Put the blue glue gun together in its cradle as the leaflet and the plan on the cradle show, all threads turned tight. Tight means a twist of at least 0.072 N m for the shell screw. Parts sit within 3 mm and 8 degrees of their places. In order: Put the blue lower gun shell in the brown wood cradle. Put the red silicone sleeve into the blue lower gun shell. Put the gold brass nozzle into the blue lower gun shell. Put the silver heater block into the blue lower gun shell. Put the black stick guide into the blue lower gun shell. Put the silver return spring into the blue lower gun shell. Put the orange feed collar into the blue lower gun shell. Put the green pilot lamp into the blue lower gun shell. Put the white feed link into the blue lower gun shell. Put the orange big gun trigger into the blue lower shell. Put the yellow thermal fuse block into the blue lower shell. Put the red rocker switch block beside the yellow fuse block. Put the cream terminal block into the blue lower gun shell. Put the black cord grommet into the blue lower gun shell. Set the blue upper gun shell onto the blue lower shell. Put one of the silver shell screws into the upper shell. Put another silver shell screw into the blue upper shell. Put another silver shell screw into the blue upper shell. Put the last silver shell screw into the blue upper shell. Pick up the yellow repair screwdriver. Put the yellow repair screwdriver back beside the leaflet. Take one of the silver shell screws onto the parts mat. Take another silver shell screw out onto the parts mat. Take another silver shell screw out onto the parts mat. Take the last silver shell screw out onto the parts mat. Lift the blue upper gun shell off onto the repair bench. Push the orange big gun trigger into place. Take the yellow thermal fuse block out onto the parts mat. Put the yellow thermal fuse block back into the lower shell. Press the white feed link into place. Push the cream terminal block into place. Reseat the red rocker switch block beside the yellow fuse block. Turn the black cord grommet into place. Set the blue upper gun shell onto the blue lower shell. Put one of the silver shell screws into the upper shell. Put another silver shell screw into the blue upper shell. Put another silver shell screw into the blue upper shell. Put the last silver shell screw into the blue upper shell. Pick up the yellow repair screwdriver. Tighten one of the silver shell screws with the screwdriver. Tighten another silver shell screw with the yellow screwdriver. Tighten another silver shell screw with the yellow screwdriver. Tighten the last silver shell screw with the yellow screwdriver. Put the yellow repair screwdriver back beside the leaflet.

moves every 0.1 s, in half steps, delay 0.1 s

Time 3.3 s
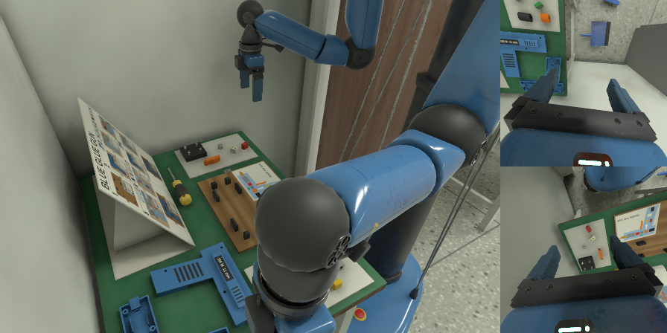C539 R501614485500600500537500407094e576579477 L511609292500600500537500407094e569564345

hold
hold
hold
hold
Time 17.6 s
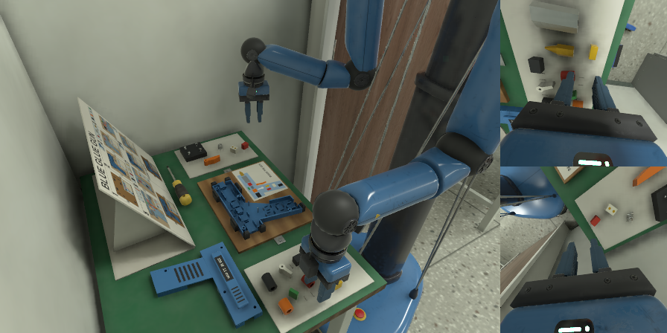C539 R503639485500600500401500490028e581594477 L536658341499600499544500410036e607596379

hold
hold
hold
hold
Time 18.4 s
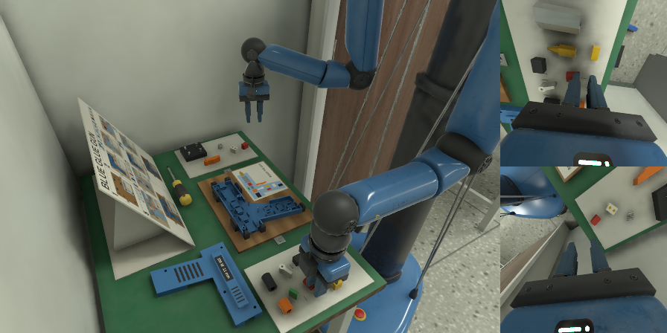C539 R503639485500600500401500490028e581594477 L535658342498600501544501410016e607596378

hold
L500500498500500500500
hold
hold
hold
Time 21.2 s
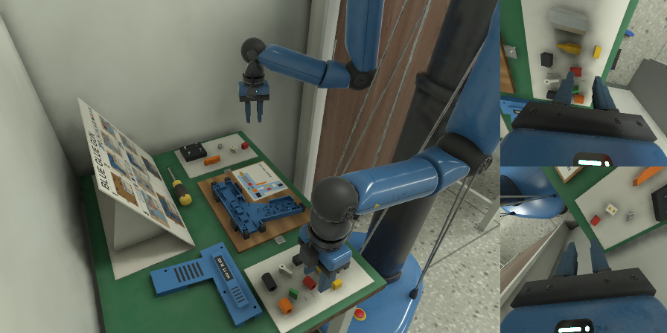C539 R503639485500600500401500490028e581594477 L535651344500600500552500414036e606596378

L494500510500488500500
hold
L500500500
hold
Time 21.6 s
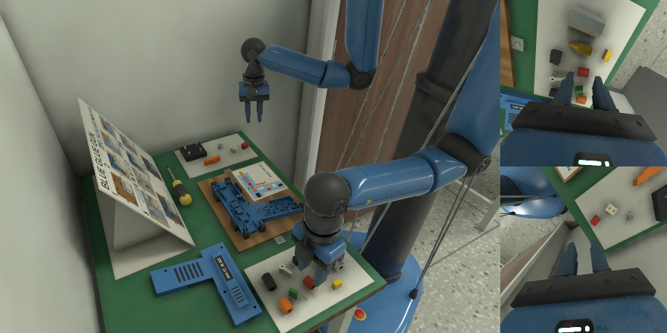C539 R503639485500600500401500490028e581594477 L533652346500600500560500420036e606596378

hold
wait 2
L500516502
L500532502
L502536502
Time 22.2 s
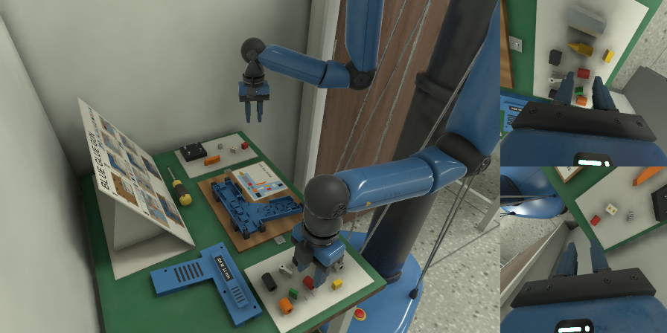C539 R503639485500600500401500490028e581594477 L533654346500600500560500420036e606596378

L500532500
L500518500
L500504500
hold
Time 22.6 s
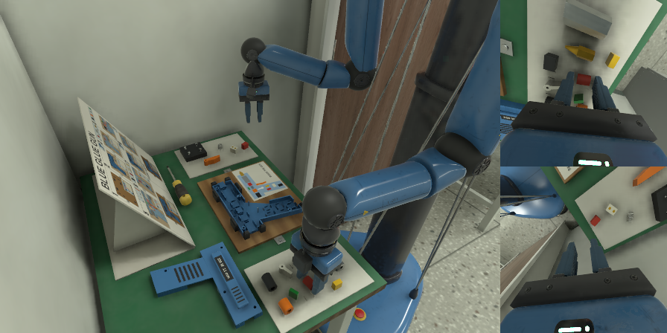C539 R503639485500600500401500490028e581594477 L533660346500600500560500420036e606596378

L500500500500500500480
hold
hold
hold
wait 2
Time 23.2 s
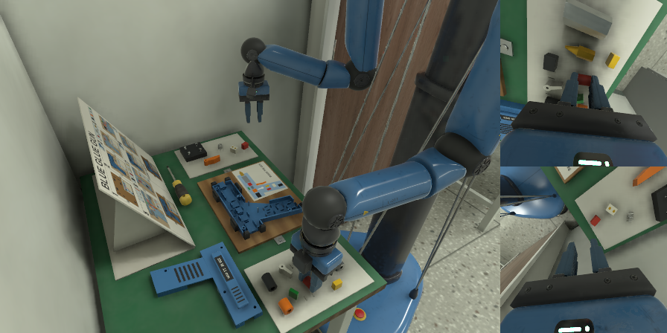C539 R503639485500600500401500490028e581594477 L533660346500600500560500420023e606596378

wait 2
L500474500500500500490
L498448504
L486438522498502500500
L470442542498504498500
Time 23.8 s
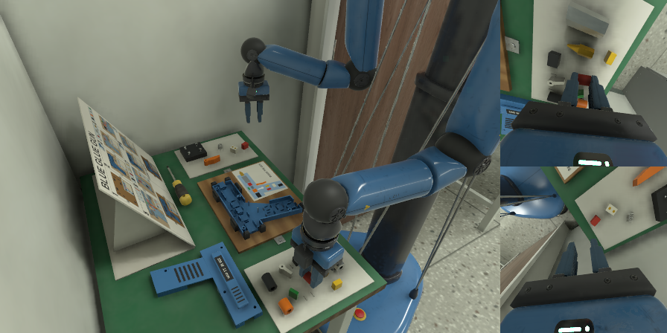C539 R503639485500600500401500490028e581594477 L533654347500600500560500420022e606596378

L455464564496504496500
L443488579496506496500
L439500585496506498500
L439500585496506498500
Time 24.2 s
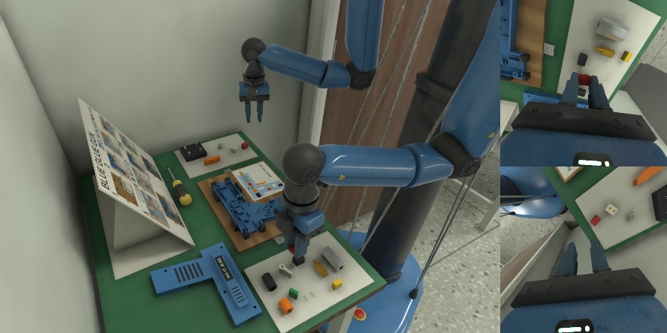C539 R503639485500600500401500490028e581595477 L523646360502600497557496418022e600595377

L439500587498506498500
L439500587498506498500
L439500585496506498500
L439500585496506498500
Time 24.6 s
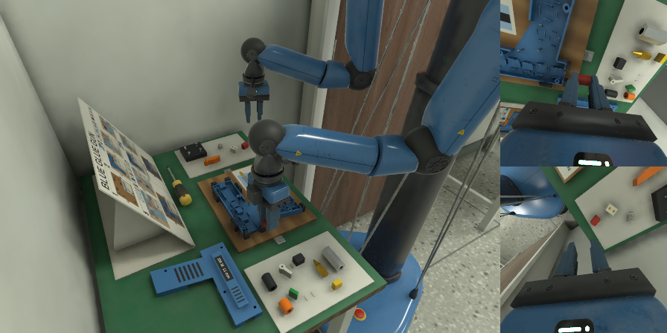C539 R503639485500600500401500490028e581594477 L509646379504600493553492416022e587594379

L439498587496506498500
L439500585496506498500
L447512575498506498500
L457526560498506498500
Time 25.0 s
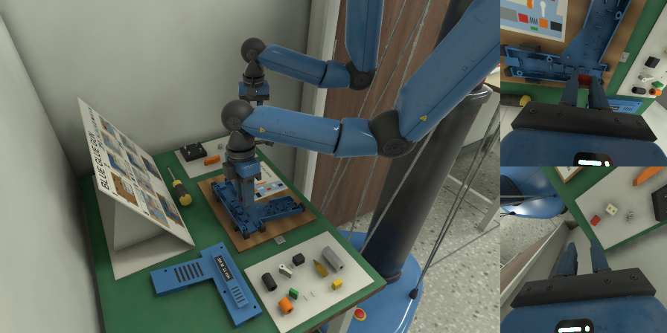C539 R503639485500600500401500490028e581594477 L496646398506599489549487414022e570588387

L474536534
L492536512
L500524500
hold
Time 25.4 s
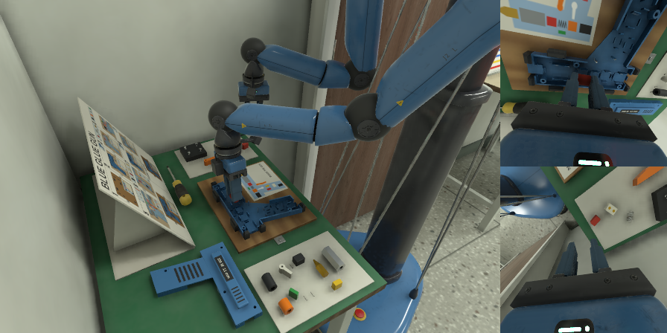C539 R503639485500600500401500490028e581594477 L489653407507599487546486413022e561583392

hold
hold
hold
hold
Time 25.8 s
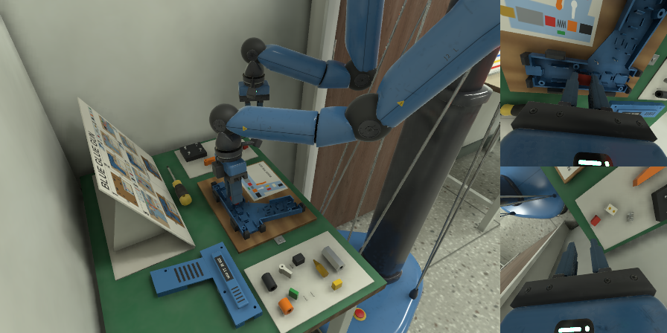C539 R503639485500600500401500490028e581594477 L489654406506599488546486412022e561583392

hold
L500502500
L500504500
L500506500
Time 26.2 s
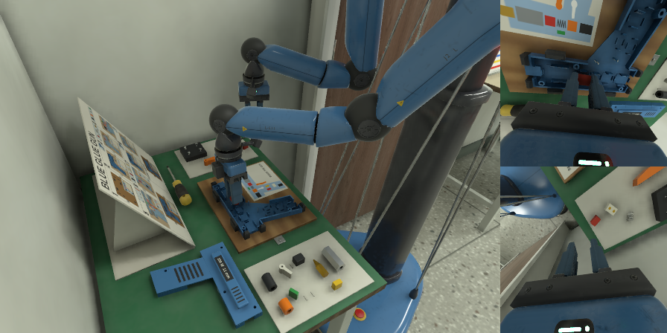C539 R503639485500600500401500490028e581594477 L489655406506599488546486413022e561583392

L500506500
L498504502
L498502504
L500502502506500504500
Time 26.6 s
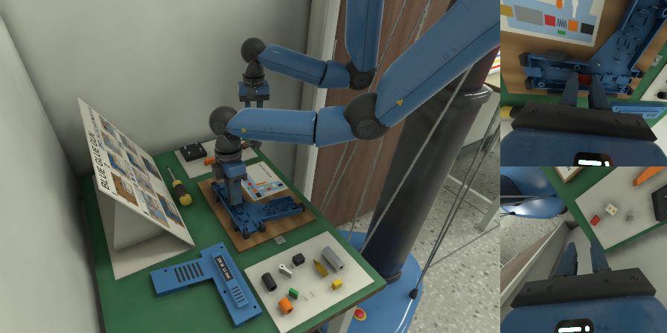C539 R503639485500600500401500490028e581594477 L489656407506599488546486413022e561582392

L500502498514500506500
L502502498516500508500
L502502498516500508500
hold
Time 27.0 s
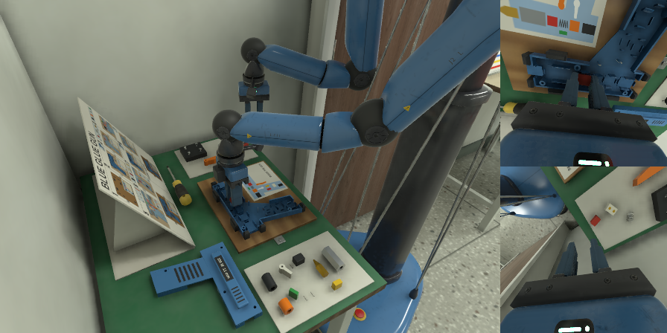C539 R503639485500600500401500490028e581594477 L489656407502600497547497412022e564585389

L500500500502500502500
hold
hold
L500500500500500500510
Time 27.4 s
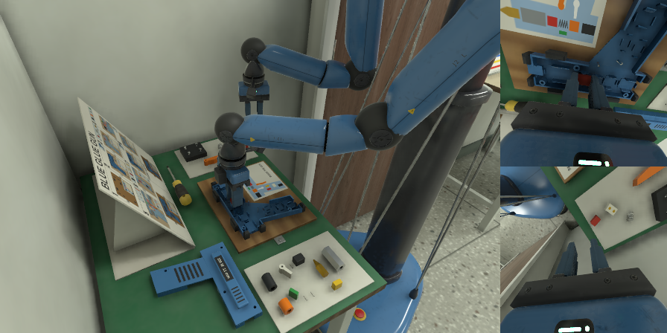C539 R503639485500600500401500490028e581594477 L489657406500600500547500412022e566586388

L500500500500500500506
hold
hold
hold
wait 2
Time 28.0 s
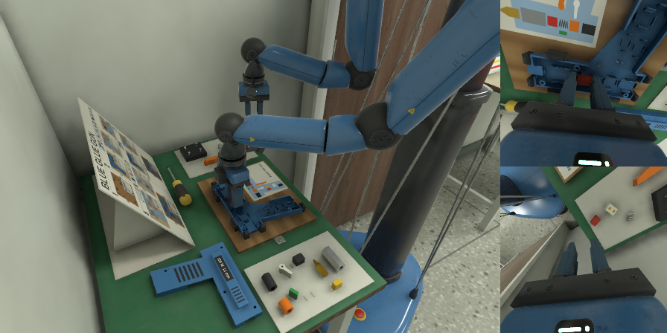C539 R503639485500600500401500490028e581595477 L489657407500600500547500412028e566586388

hold
L502472498
L506448494500500500529
L530450472
L555464445
